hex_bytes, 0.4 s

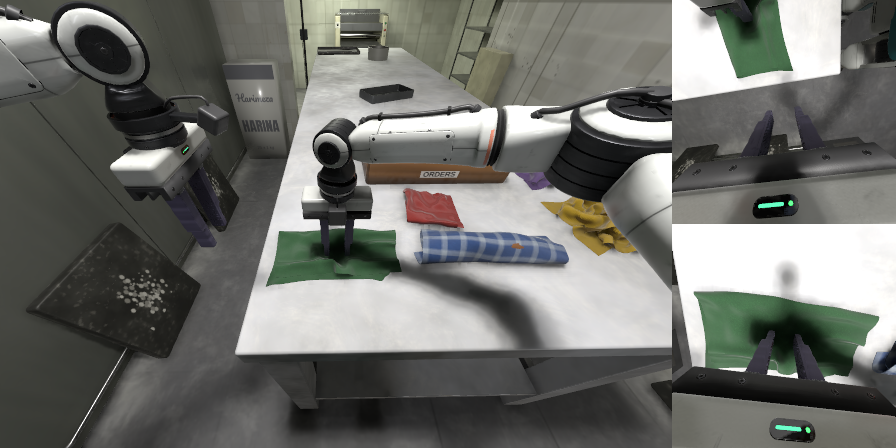R 2 415 333, 0 100 0, 100 0 1, 35. L -220 289 276, 0 100 0, 1 0 -100, 40. Base. Head 0 45. Camera 428, 0 71 71, 100 0 0

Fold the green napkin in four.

7FF7FE800803807800A78800800800800800800AF7800800800800800
